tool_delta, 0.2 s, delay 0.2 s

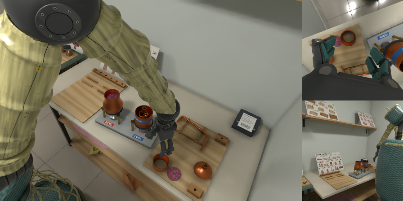R 79 728 442, -1 100 1, -34 -1 94, 93. Base. Camera 913, 4 72 69, 100 -5 0

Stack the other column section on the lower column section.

R493482569501499500507 B500500500
